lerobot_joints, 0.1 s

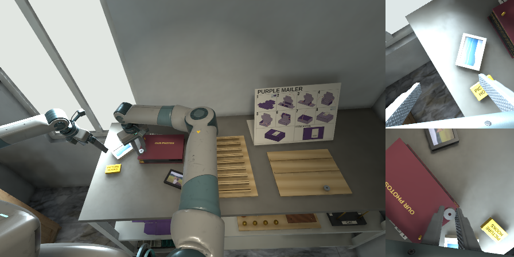R joints 88 10 -98 81 89 -81 -148, 641 24 93, 0 0 -100, -63 77 0, 24. L joints 91 47 -101 101 81 -68 -148, 671 263 112, 23 -10 -97, -39 -92 0, 128. Torso joints 732. Base. Camera 32 -274 907, 67 4 -74, -2 -100 -6
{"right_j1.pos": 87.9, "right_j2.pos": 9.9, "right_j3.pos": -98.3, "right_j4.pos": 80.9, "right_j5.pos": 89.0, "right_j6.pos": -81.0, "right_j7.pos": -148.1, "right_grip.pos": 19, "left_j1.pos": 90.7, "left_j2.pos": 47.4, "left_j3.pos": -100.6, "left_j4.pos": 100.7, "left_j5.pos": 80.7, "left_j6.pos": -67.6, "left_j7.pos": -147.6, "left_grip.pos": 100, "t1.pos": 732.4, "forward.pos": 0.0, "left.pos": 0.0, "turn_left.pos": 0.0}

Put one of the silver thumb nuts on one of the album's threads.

{"right_j1.pos": 87.8, "right_j2.pos": 10.2, "right_j3.pos": -98.3, "right_j4.pos": 81.0, "right_j5.pos": 88.9, "right_j6.pos": -80.9, "right_j7.pos": -148.2, "right_grip.pos": 1, "left_j1.pos": 90.7, "left_j2.pos": 47.4, "left_j3.pos": -100.6, "left_j4.pos": 100.7, "left_j5.pos": 80.7, "left_j6.pos": -67.6, "left_j7.pos": -147.6, "left_grip.pos": 100, "t1.pos": 732.4, "forward.pos": 0.0, "left.pos": 0.0, "turn_left.pos": 0.0}
